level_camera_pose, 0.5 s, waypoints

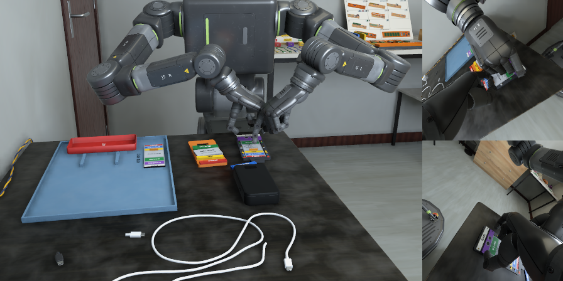R 98 387 1099, 0 100 0, 100 0 6, 37, tips 15 11 114, 15 83 115, 7 44 75, -10 40 66, -22 39 60. L 166 373 1014, 11 99 1, 99 -11 7, 0, tips 33 -77 94, 28 -109 122, 6 -41 64, -10 -37 59, -22 -37 55. Base. Camera 1161, 0 35 94, 100 1 0
R525597525500600500600500506037t500500500i500500500m500500500r500500500l500500500 L542593504511599501599489507000t500500500i500500500m500500500r500500500l500500500 B500500500

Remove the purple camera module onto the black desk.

R524601525500600500600500506038i500501500 L541593503511599501599489506000r500500501
